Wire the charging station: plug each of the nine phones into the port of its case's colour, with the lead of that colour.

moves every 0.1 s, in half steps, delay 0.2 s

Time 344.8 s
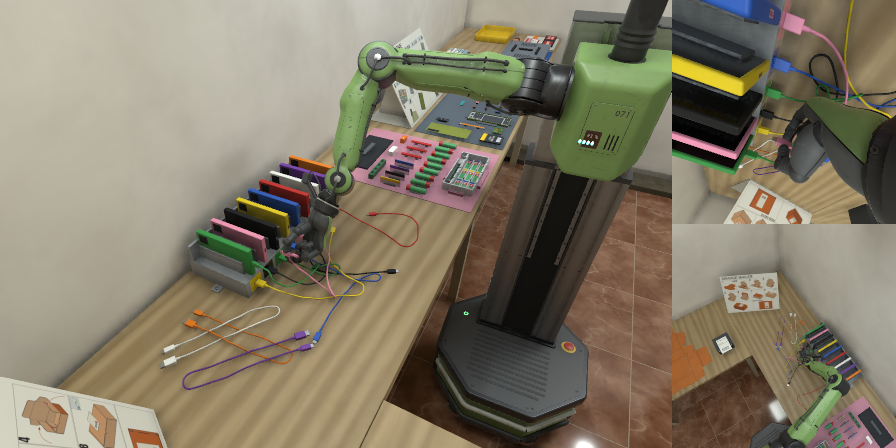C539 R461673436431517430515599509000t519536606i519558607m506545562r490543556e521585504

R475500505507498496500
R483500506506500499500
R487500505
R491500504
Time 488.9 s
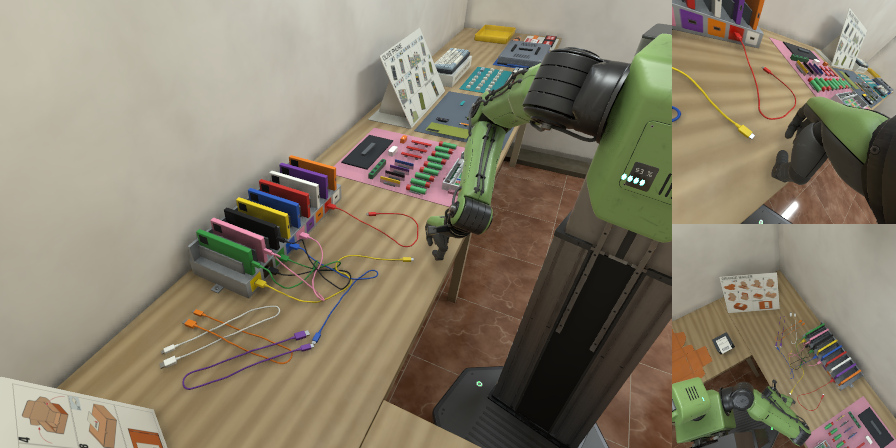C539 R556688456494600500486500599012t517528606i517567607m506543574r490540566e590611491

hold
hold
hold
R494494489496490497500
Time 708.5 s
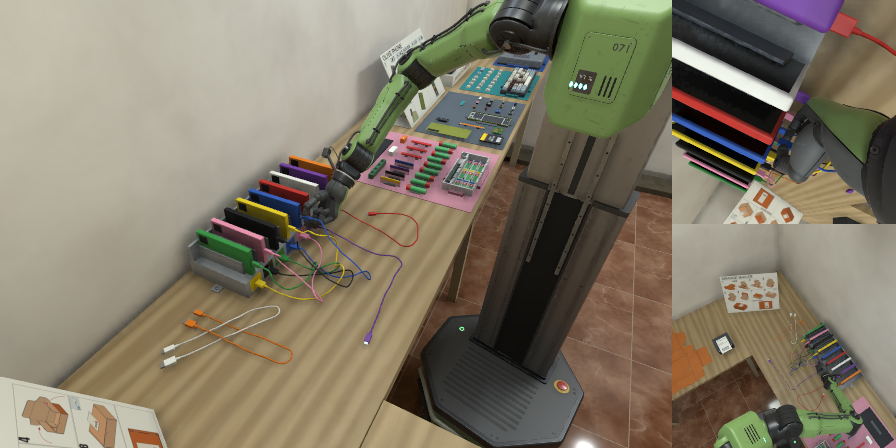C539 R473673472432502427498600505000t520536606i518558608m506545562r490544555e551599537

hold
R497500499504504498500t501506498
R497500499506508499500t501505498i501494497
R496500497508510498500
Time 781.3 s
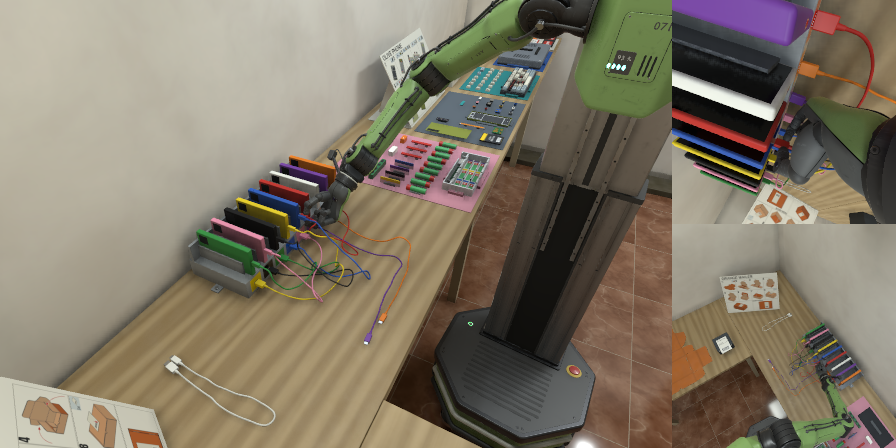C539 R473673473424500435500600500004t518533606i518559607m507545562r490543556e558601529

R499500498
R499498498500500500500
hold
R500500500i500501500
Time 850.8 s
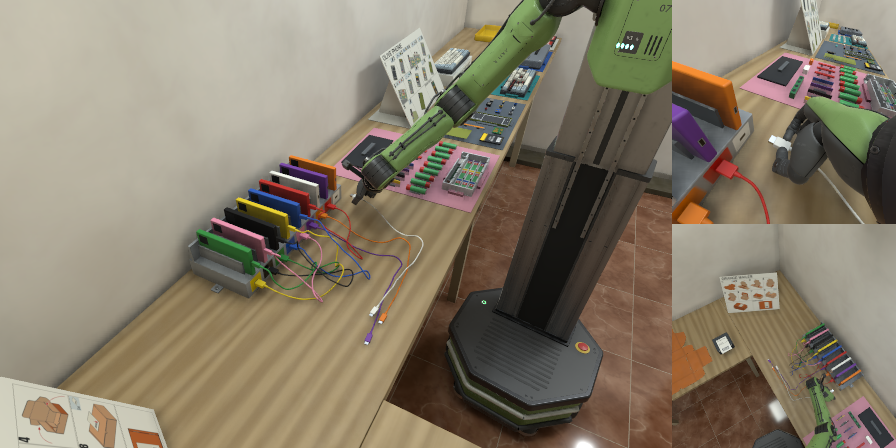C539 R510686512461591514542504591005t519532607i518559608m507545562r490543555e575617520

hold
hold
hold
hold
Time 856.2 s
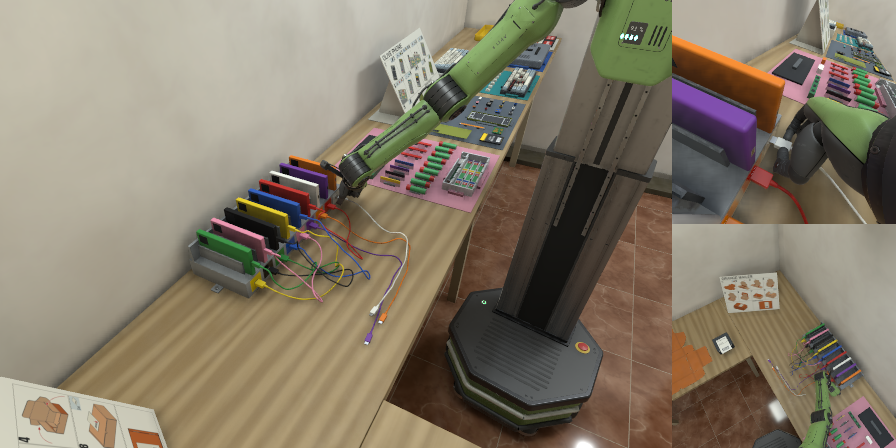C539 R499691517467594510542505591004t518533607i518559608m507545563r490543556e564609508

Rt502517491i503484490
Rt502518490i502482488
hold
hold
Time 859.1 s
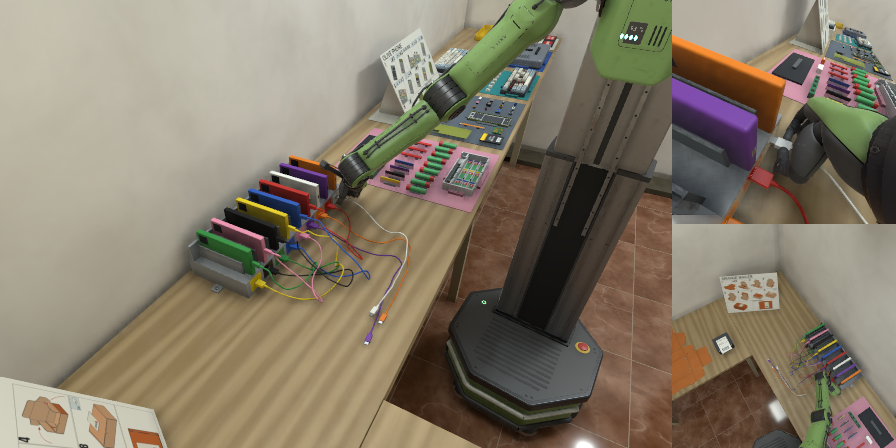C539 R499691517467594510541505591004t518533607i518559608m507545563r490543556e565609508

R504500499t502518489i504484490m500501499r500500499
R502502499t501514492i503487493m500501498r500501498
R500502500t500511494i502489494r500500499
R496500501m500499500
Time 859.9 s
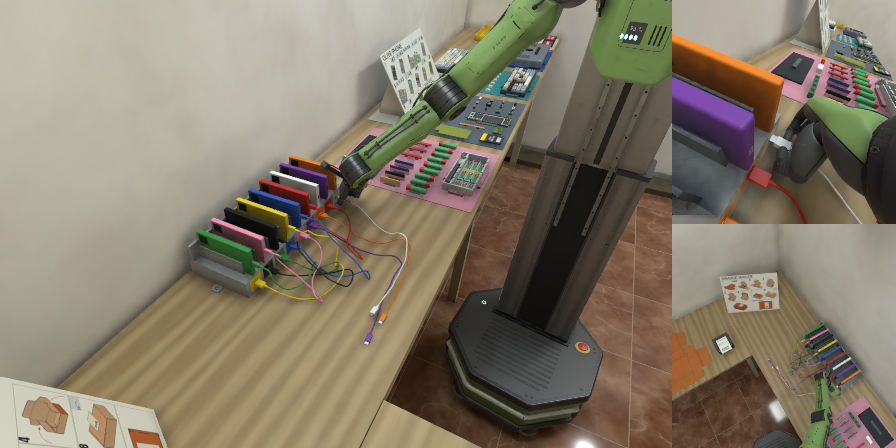C539 R499691517468594510542505591004t519533607i518559608m507545562r490543555e564609508

R494498502t502518490i504483489
Rt502520488i503481487
Rt503522486i504479485
Rt503523485i505478484
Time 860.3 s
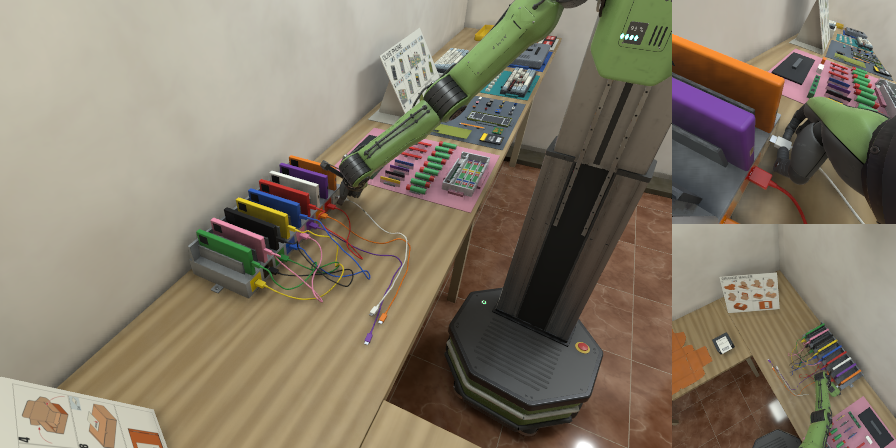C539 R499691517468594510542505591004t518533606i518559608m507545563r490543556e564609508

hold
hold
R498500501
R500500500
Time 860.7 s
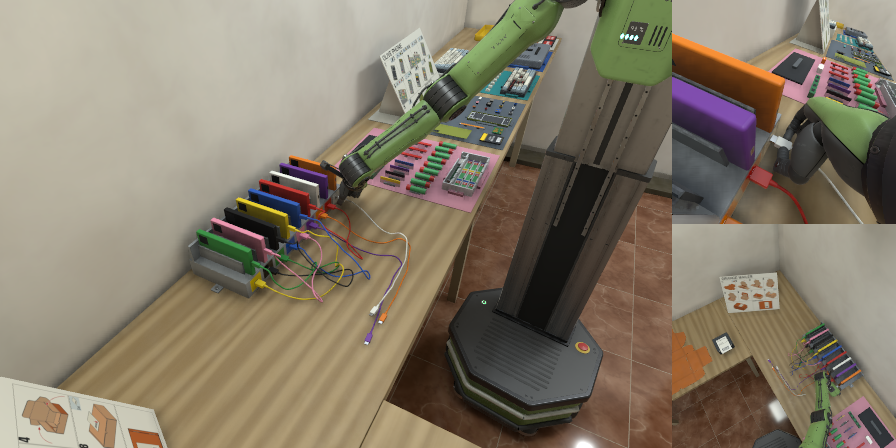C539 R499691517468594510542505591003t518533606i518559608m507545563r490543556e564609508

R502500499
R503500497
R505500496t502520488i504481487
R504500494t501515491i503485490m500501498r500501499
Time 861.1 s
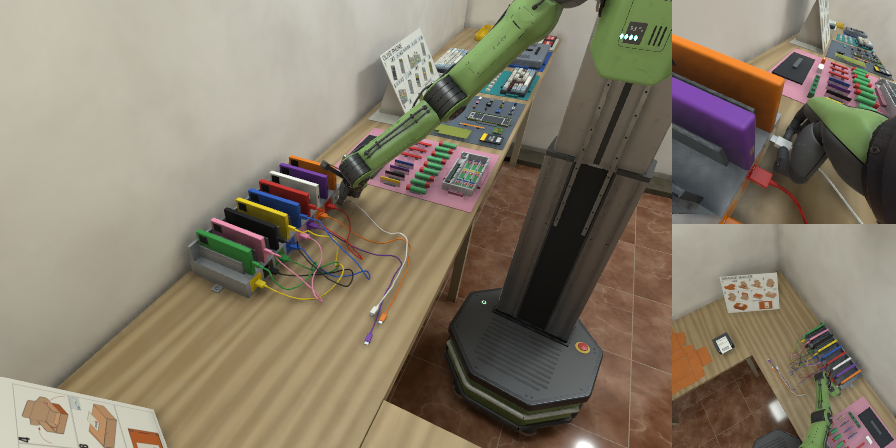C539 R499691517467594510542505591003t518533607i518559608m507545563r490543556e565609508

Rt501511494i502489494
Rm500500499r500500499
Rm500499501r500499500
hold
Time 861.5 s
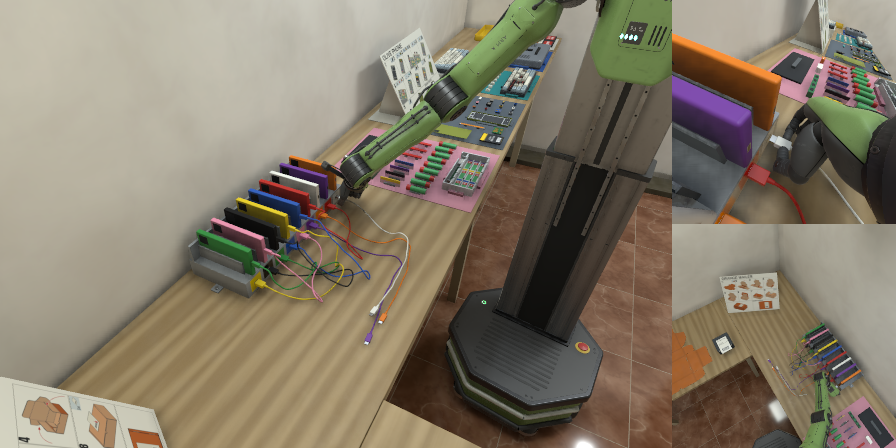C539 R500691516467594510542505591004t518533607i518559608m507546561r490544555e565609508

hold
hold
hold
R503490497503500497500
R505480496505500491500
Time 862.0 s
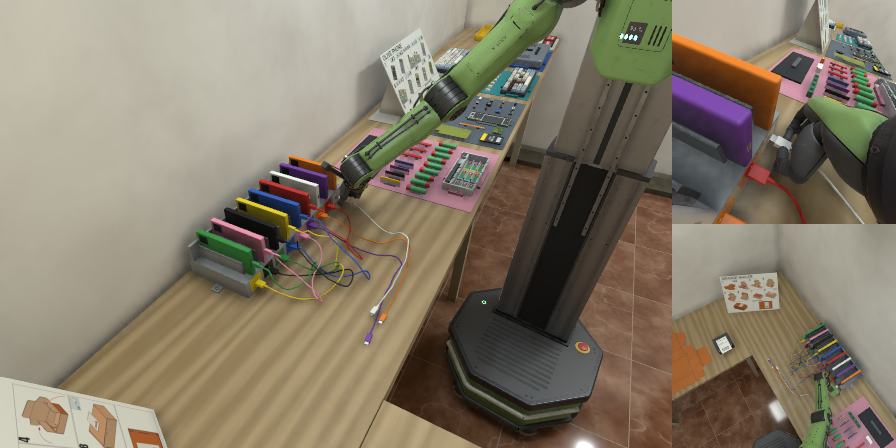C539 R500691516468594510542505591004t519533606i518559608m507545562r490543555e565609508

R505472496506502487500
R501470497506502483500
R501472497505502481500
R501476497504502483500
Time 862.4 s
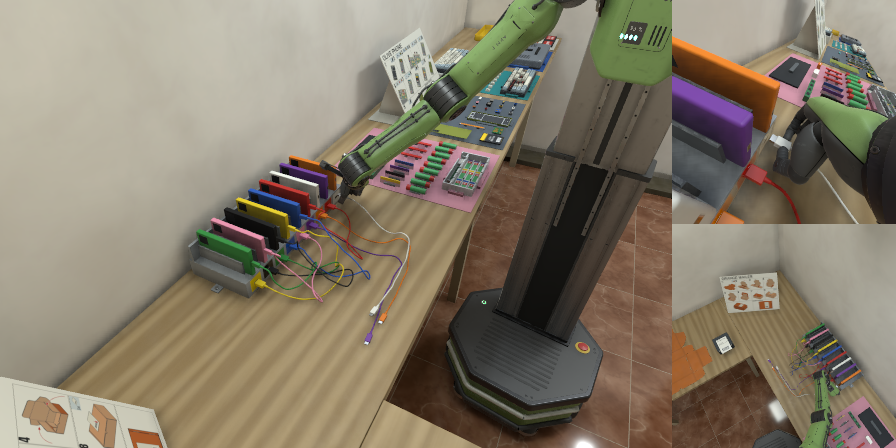C539 R501687515474596513543499590004t519533606i518559608m507545562r490543555e563608507

R502484499
R503494501
hold
hold
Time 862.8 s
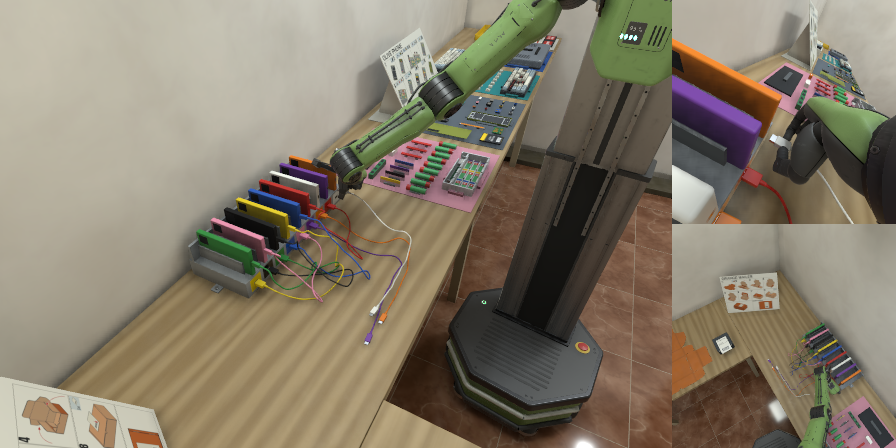C539 R501683515483597516543493590004t519533606i518559608m507545562r490543555e561606505

hold
hold
hold
R500506500e499506498
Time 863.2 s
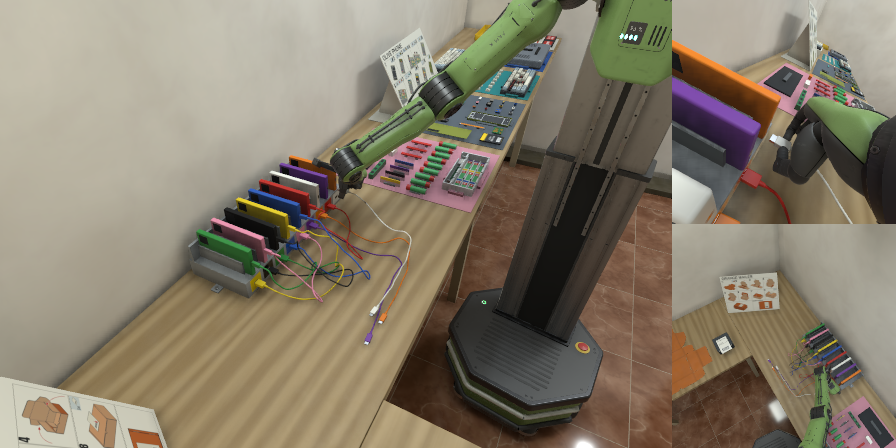C539 R501683515483597516543493590004t519533606i518559608m507545562r490543555e561606505

R500522500e499520498
R499536498e499534498
R499538498e499540498
R499526498e498530501
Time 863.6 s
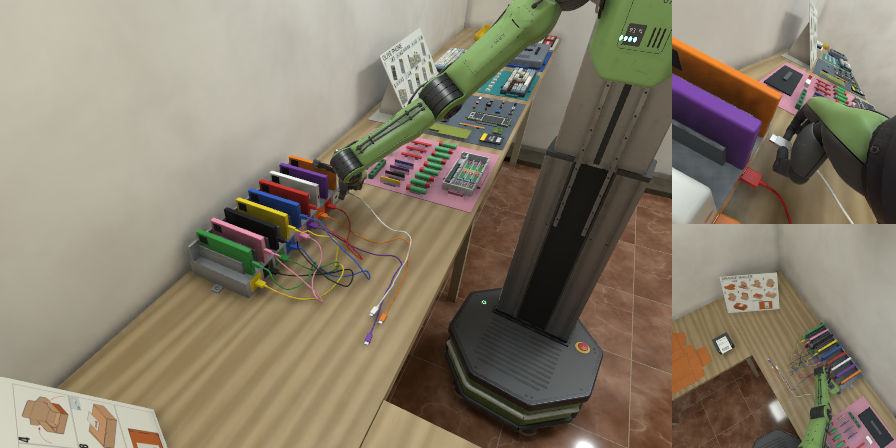C539 R501686515483597515543493590004t519533606i518559608m507545562r490543555e561610505

R500512500
hold
hold
hold
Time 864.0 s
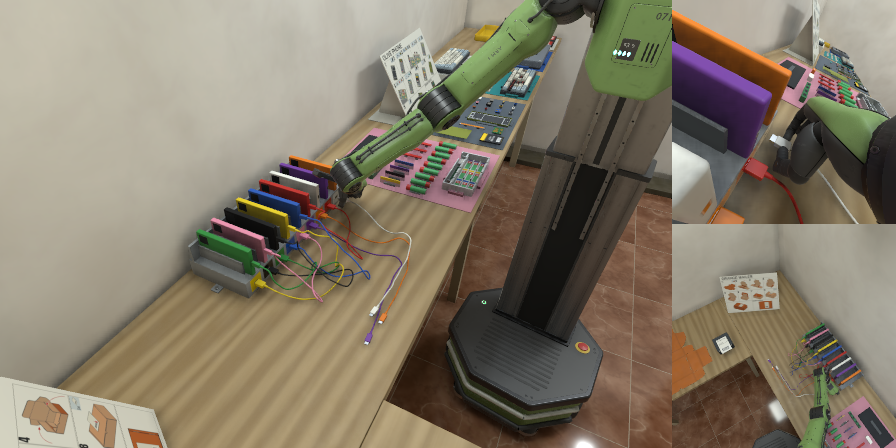C539 R501691515483597515543493590004t519533606i518559608m507545562r490543555e561613505

R500500500
hold
hold
R498500501499500496500
R495500504497498493500
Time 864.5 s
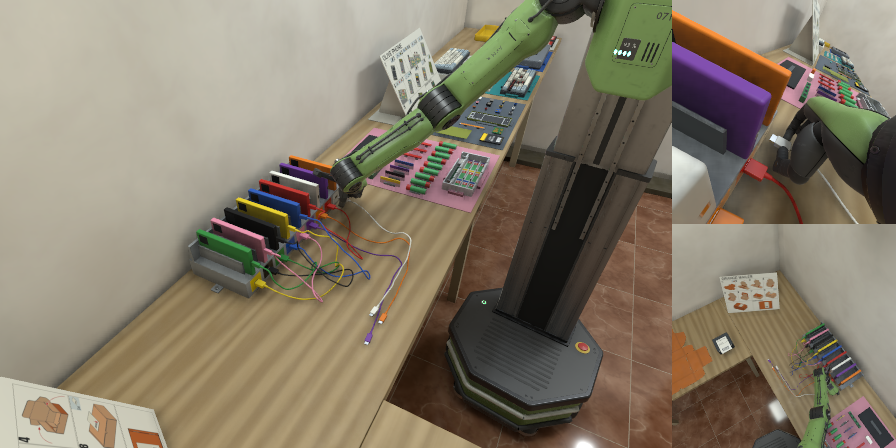C539 R501691515483597515543493590004t519533606i518559608m507545562r490543555e561613505

R491498506t499511494i502489493r500500501
R493500505
R494500502
R495500504499500498500
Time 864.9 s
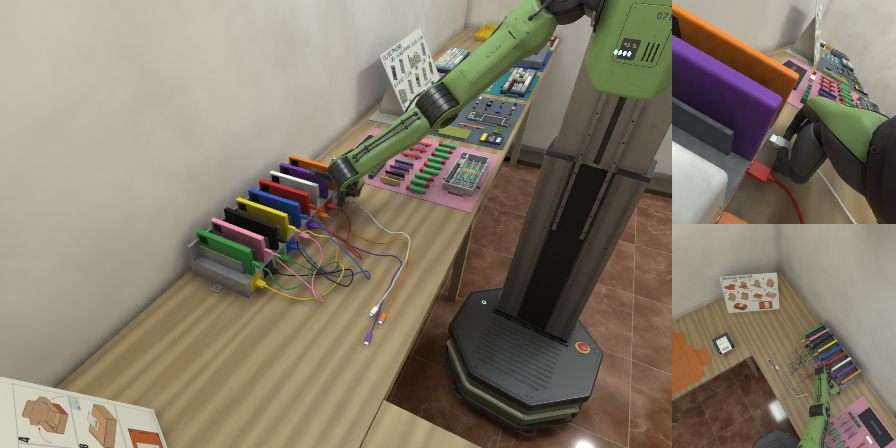C539 R500691516486598514542493590004t518533606i518559608m507545562r490543556e559611503

R494498502
R494500502500500500500
R496500501
R496500501t501511495i503488493
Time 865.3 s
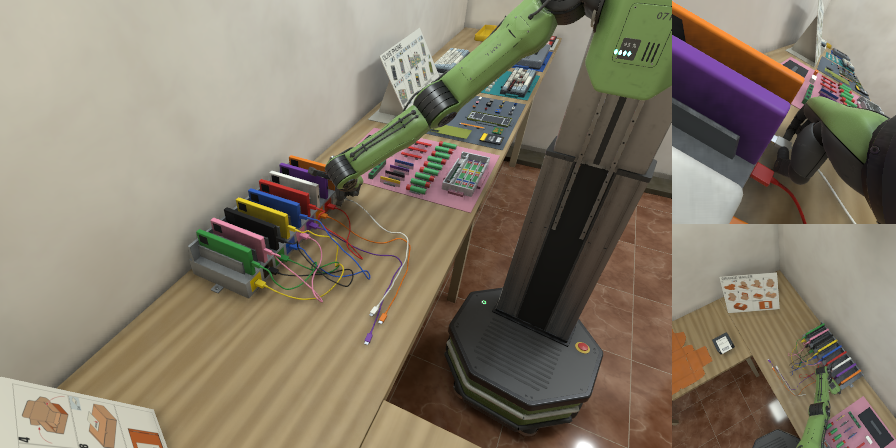C539 R499691517487598513542494591004t518533606i518559608m507545562r490543556e557610502

R496500501500498500500t501513493i503485491
R496500501t502516492i503483490m500500501
Rt503518490i502481488
R496498500498500501500t503520488i503479486
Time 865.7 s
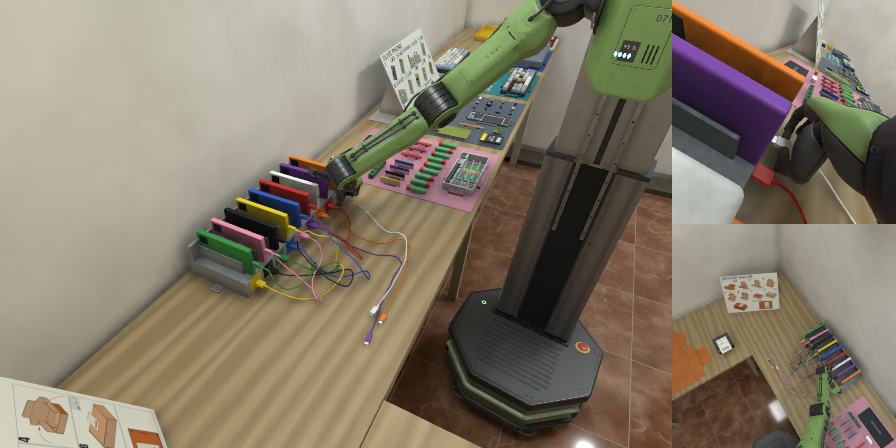C539 R499691517487598513541493591003t517533606i520559608m507545562r490543556e558611503

Rt503523486i504478484
Rt503523486
hold
hold
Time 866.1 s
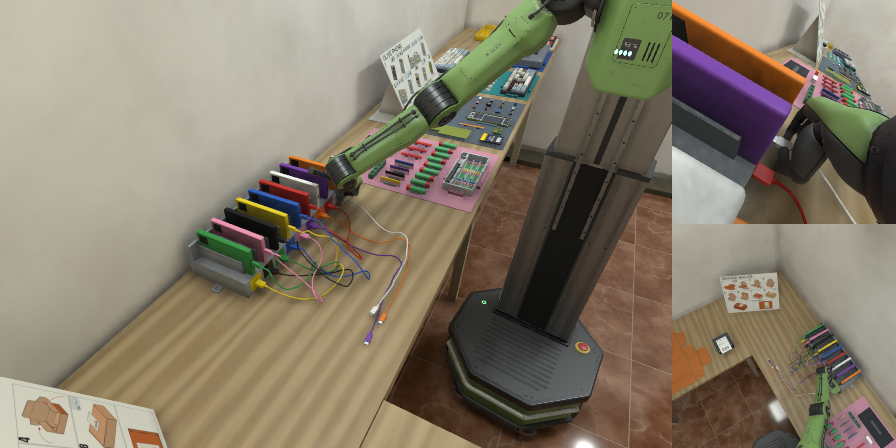C539 R499691517486598513541494591003t517534606i518559608m507545563r490543556e557610502

hold
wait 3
R497500503
R497500503501500504500
R496500501502500506500
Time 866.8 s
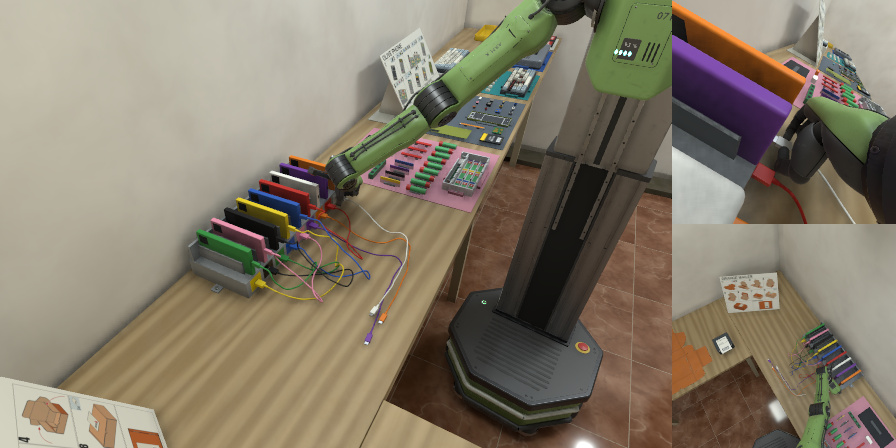C539 R499691517486598512541494591003t517534606i518559608m507545563r490543556e557610502

R494500502500500506500
hold
hold
hold
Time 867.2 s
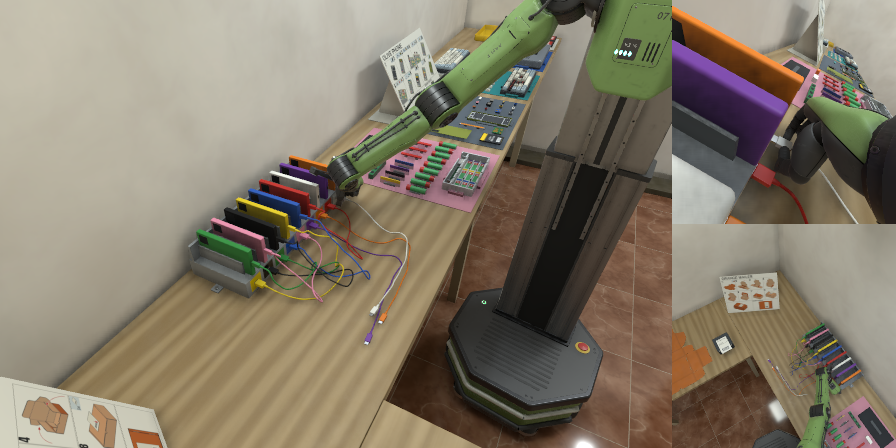C539 R499691517483598513542495591003t517534606i519559608m507545563r490543556e559611504

hold
hold
hold
hold
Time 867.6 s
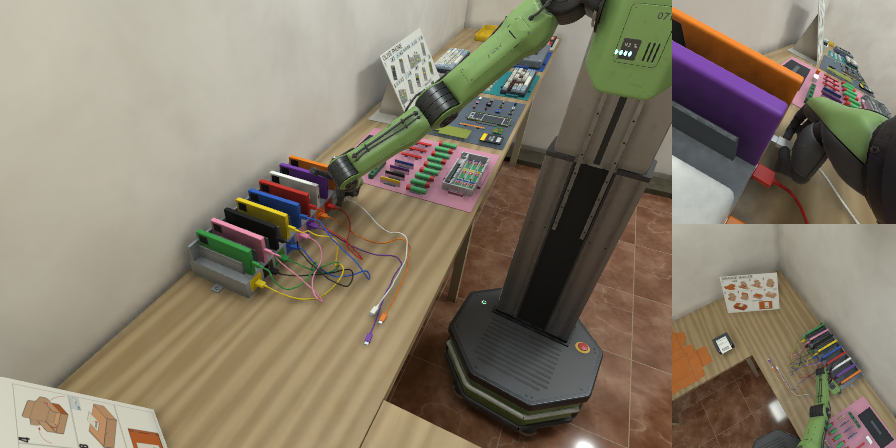C539 R499691517483598513542495591002t516534606i518559608m507545563r490543556e559611504

hold
hold
hold
hold
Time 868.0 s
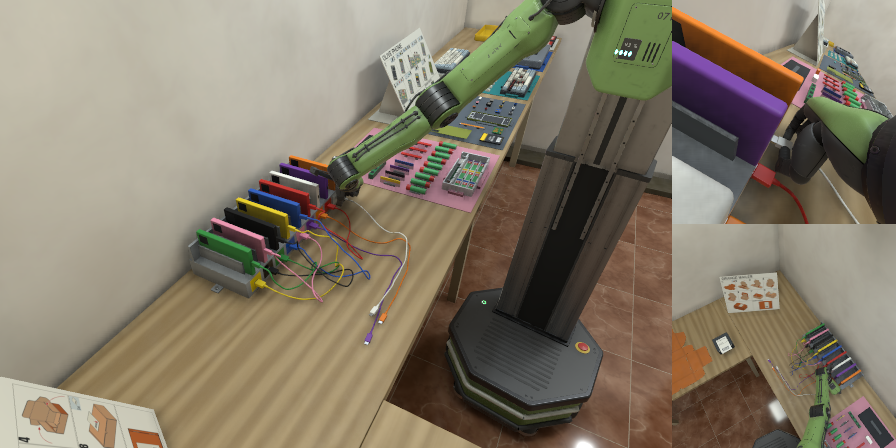C539 R499691517483598513542495591002t516535606i518559608m507545563r490543556e559611504

R496498501499500498500t505521487i505477483
R498498501500500494500
R500498500
R501498497
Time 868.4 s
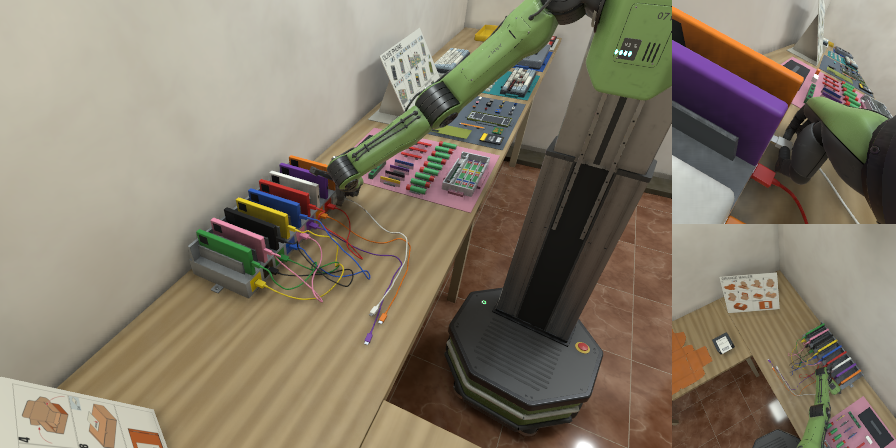C539 R499691517485598513542494591002t517534606i518559608m507545563r490543556e558611503

R503498497502500499500
R505498496
R506500498
R506502498t503520489i505479485
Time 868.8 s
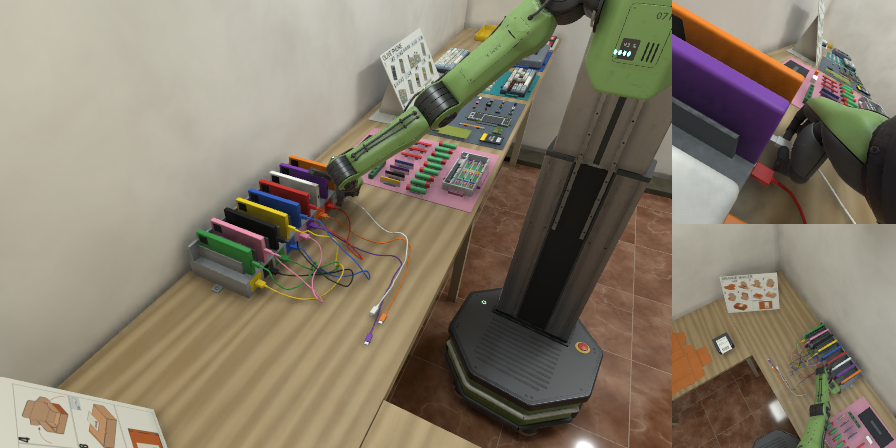C539 R500691517486598513542494591002t519534606i518559608m507545563r490543556e558611503

R504502499t502516492i504483488m500500499r500501499
Rt501511495i503486491m500501498r500501498
Rt500509497i502488493r500500499
Rt500509496m499500500
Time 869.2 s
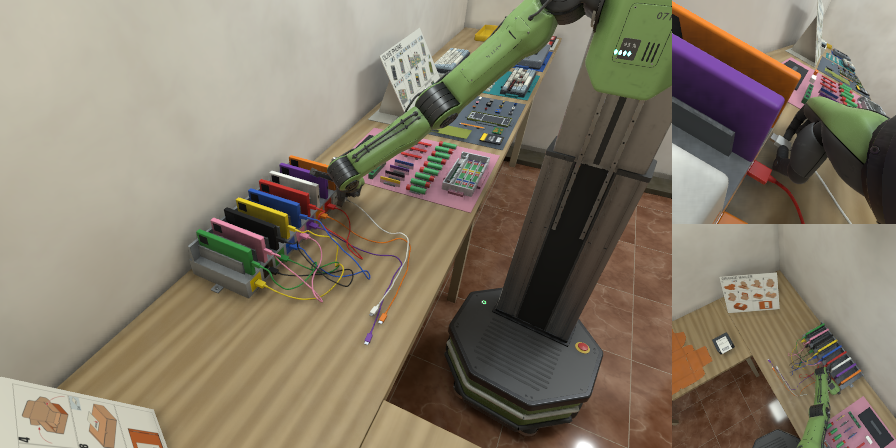C539 R500691516486598514542493591003t519534606i518559608m507545562r490544555e559611503

Rm500499501r500500501
hold
hold
hold
hold
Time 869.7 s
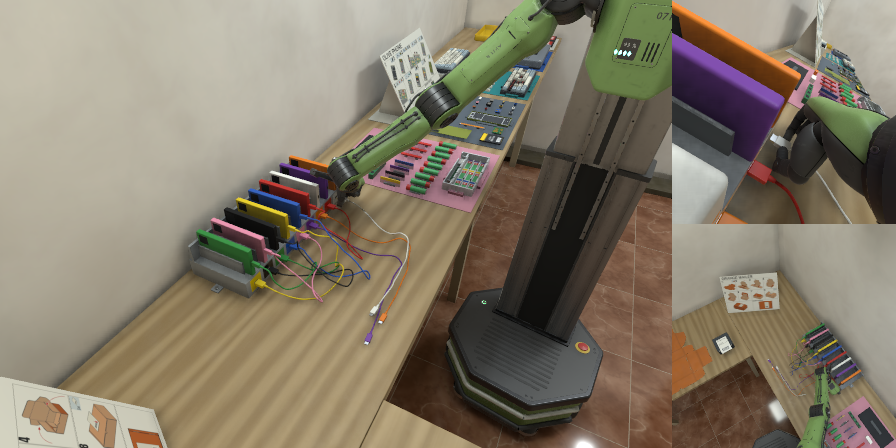C539 R500691516486598514542493591004t519533607i518558608m507545562r490544555e559611503

R500500500499502498500
R499500498499502496500
R497500499
R496500501499500498500
R497500503
R496498501
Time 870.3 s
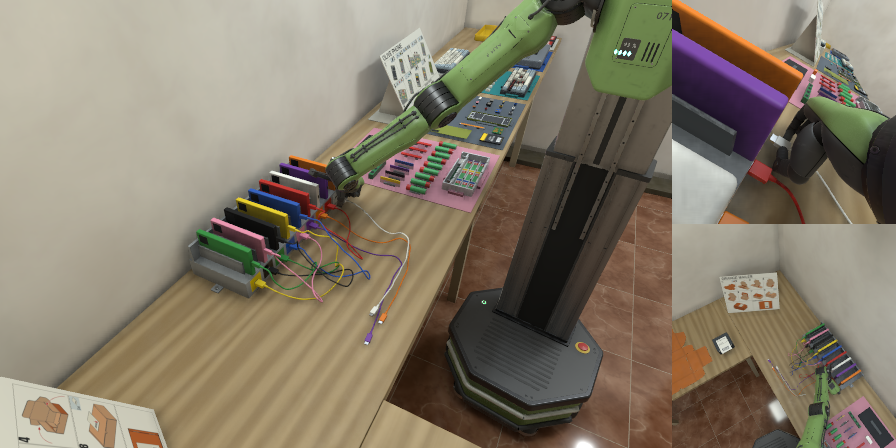C539 R500692516488598513542493590004t519533607i518558608m507545562r490544555e557610501

R496498501500500500500
R496500501
R496500501497500499500
R494500502
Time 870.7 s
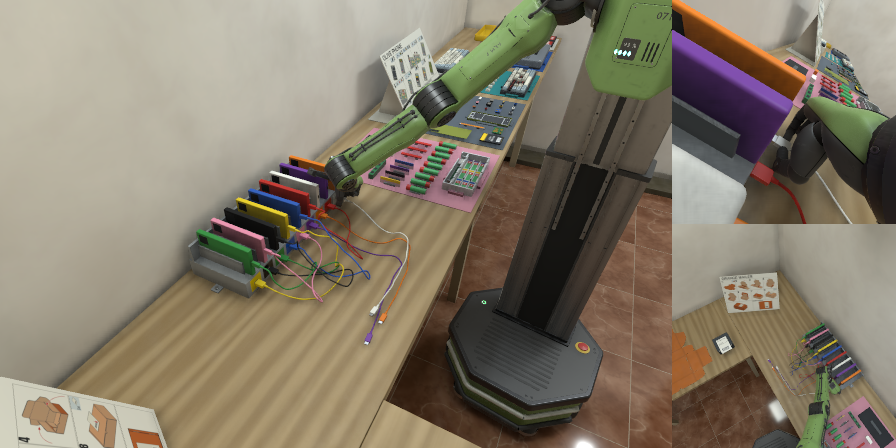C539 R499692517488599512542494590004t519533607i518558608m507545562r490544555e557609501

Rt501513494i503487491r500499500
Rt501515492i503484489
Rt502517491i504483488
Rt502520489i504481486
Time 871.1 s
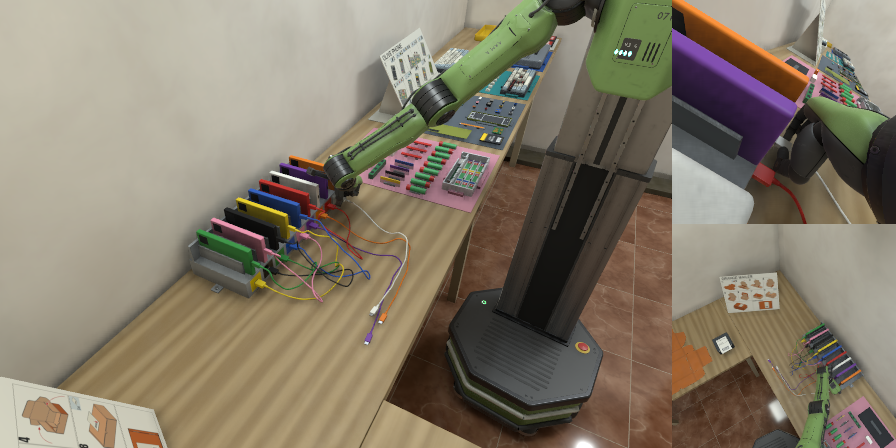C539 R499692517489599511542495591003t518533606i518559608m507545562r490543555e556608500

Rt503521488i504479484
Rt503522487i505478483
hold
hold
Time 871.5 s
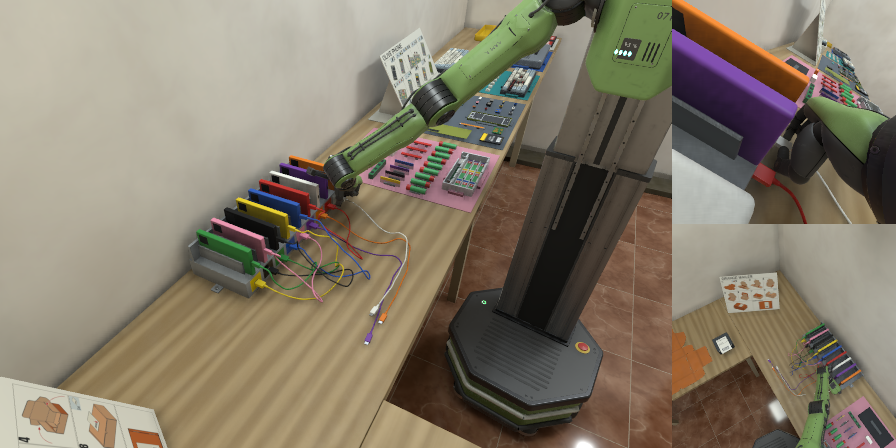C539 R499692517489599511542494590003t518534606i518559608m507545562r490543555e556608500

hold
hold
R506500498503500503500
R515500494507502508500
